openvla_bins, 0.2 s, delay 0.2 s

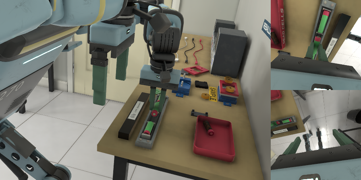R -46 -10 507, -9 90 43, -26 39 -88, 110. L 63 50 806, -9 90 43, -97 -17 16, 16. Base. Camera 446, 9 -90 -42

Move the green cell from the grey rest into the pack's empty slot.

128 128 128 128 128 128 255 127 137 132 128 128 128 0 128 128 128
